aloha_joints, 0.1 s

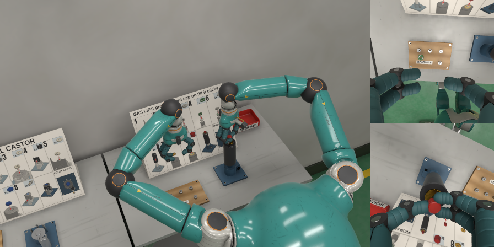R joints 141 46 -87 90 -63 90 138, 483 -11 207, -1 0 -100, -43 90 0, 5, tips 0 -12 128, 12 10 130, -12 10 130. L joints 123 76 -64 106 -68 106 -27, 464 212 229, 0 0 -100, 0 -100 0, 32, tips 0 25 129, 12 -24 130, -12 -24 130. Torso joints 372. Base. Camera -588 490 1404, 70 -21 -68, -36 -93 -8
[2.151, 1.331, -1.118, 1.856, -1.192, 1.844, -0.479, 0.25, 0.000, 0.025, 0.129, 0.012, -0.024, 0.130, -0.012, -0.024, 0.130, 2.463, 0.802, -1.513, 1.568, -1.100, 1.579, 2.401, 0.04, 0.000, -0.012, 0.128, 0.012, 0.010, 0.130, -0.012, 0.010, 0.130, 0.372, 0.000, 0.000, 0.000]

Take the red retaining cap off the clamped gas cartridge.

[2.160, 1.294, -1.120, 1.847, -1.194, 1.843, -0.449, 0.25, 0.000, 0.025, 0.129, 0.012, -0.024, 0.130, -0.012, -0.024, 0.130, 2.477, 0.808, -1.504, 1.556, -1.087, 1.599, 2.394, 0.00, 0.000, -0.003, 0.123, 0.012, 0.001, 0.125, -0.012, 0.001, 0.125, 0.372, 0.000, 0.000, 0.000]
